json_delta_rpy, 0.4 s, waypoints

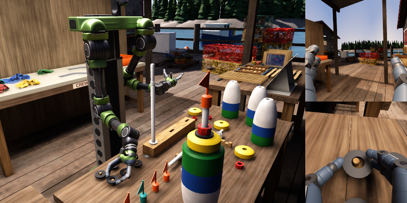R 477 -509 29, -4 -85 -53, -98 -5 17, 43, tips 0 -30 145, 12 26 145, -12 34 147. L 178 440 312, -39 84 38, 88 46 -12, 126, tips 0 75 145, 12 -74 147, -12 -74 147. Base. Camera 1177 -1096 726, -58 74 -34, 79 62 -1

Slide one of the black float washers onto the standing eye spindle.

{"right": {"position": {"x": 13.4, "y": 10.2, "z": 61.4}, "rotation": {"roll": -0.8, "pitch": -1.8, "yaw": 1.0}, "grip": 0.21, "thumb": {"thumb_x": 0.0, "thumb_y": 7.8, "thumb_z": -1.6}, "index": {"index_x": 0.0, "index_y": -2.4, "index_z": 0.1}, "middle": {"middle_x": 0.0, "middle_y": -13.1, "middle_z": -2.1}}, "left": {"position": {"x": -0.1, "y": 0.2, "z": 0.0}, "rotation": {"roll": -0.1, "pitch": 0.1, "yaw": 0.0}}, "base": {"forward": -0.1, "left": -0.1, "turn_left": 0.0}}
